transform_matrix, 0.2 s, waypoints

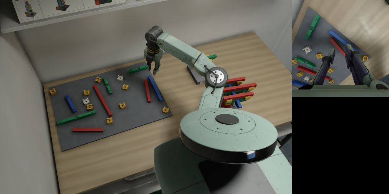R 794 -46 170, 0 -1 -100, -78 -63 0, 30. Base. Camera -95 323 1250, 54 -20 -81, -33 -94 1
matrix: 0.629 -0.778 0.003 0.794 -0.778 -0.629 -0.005 -0.046 0.006 0.001 -1.000 0.170; gripper: 0.030
base: 0.000 0.000 0.000

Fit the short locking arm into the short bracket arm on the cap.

matrix: 0.810 -0.586 0.004 0.790 -0.586 -0.810 -0.002 0.062 0.004 -0.001 -1.000 0.160; gripper: 0.031
base: -0.001 0.000 0.000
